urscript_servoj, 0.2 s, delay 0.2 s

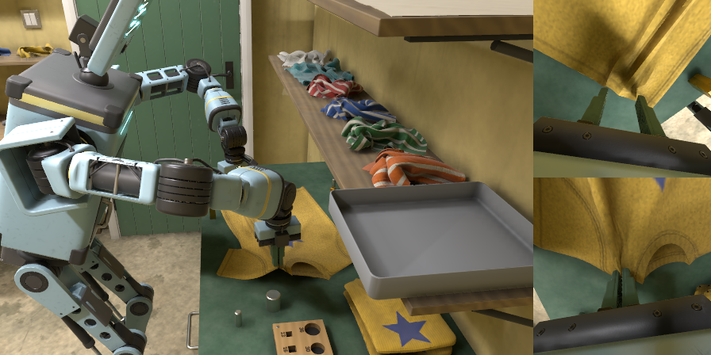R joints 120 36 -121 90 -83 64 -50, 536 -232 870, 1 0 -100, 98 19 1, 4. L joints 117 40 -121 109 -95 63 10, 443 201 842, -1 0 -100, -86 -50 1, 44. Torso joints 448. Base. Camera 411 -1126 1600, 9 88 -47, 99 -11 0
servoj([2.0912, 0.6240, -2.1152, 1.5639, -1.4463, 1.1109, -0.8797]) # right
rq_move(247) # right
servoj([2.0413, 0.6940, -2.1125, 1.9073, -1.6596, 1.0965, 0.1688]) # left
rq_move(152) # left
set_torso([0.448])
set_base([0.000, 0.000, 0.0000])

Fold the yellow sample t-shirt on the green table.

rq_move(243) # right
servoj([2.0442, 0.6984, -2.1101, 1.9091, -1.6556, 1.0982, 0.4616]) # left
set_base([0.000, 0.000, -0.0005])
